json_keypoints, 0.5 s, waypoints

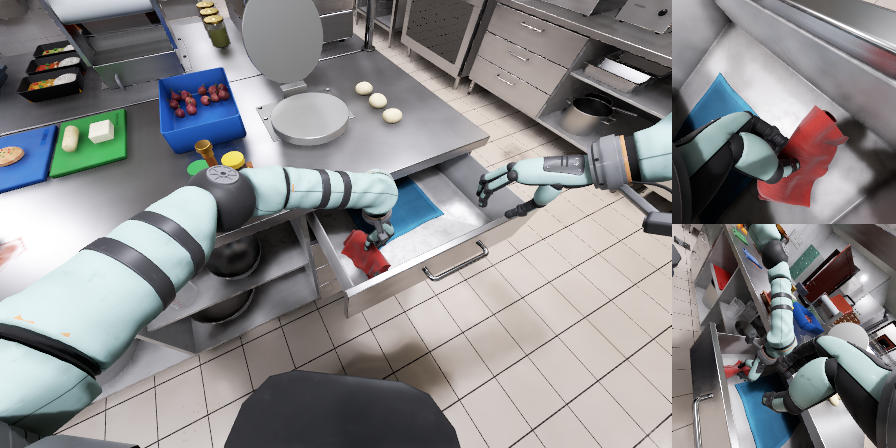R 436 -220 999, 6 17 -98, 36 91 18, 30, tips 13 18 105, 17 61 105, 3 61 106. L 495 -39 736, -26 42 -87, -44 75 50, 2, tips 13 -31 103, 18 -46 104, 3 -46 104. Base. Head 6 46. Camera 157 6 1323, 57 7 -82, 10 -100 -2
{"right": {"points": [428.3, -239.5, 1117.0, 426.5, -242.6, 994.4, 444.8, -196.7, 1003.3], "thumb": [13.0, 18.1, 104.8], "index": [17.2, 60.8, 104.9], "middle": [3.3, 61.0, 105.5]}, "left": {"points": [526.4, -89.8, 840.1, 490.0, -30.7, 741.5, 499.9, -47.4, 730.4], "thumb": [13.5, -30.9, 103.5], "index": [18.5, -45.9, 104.5], "middle": [3.2, -45.9, 104.3]}, "base": [0.0, 0.0, 0.000], "head": [0.098, 0.799]}

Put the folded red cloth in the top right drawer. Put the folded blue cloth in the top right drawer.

{"right": {"points": [428.3, -239.3, 1117.0, 426.5, -242.4, 994.4, 444.8, -196.5, 1003.3], "thumb": [12.6, 17.8, 104.4], "middle": [3.3, 60.8, 105.5]}, "left": {"points": [528.5, -96.1, 840.6, 505.9, -58.8, 728.3, 515.8, -75.3, 722.7], "thumb": [14.4, -44.4, 98.3], "index": [17.4, -37.7, 101.2], "middle": [3.6, -41.5, 102.3]}, "head": [0.100, 0.799]}
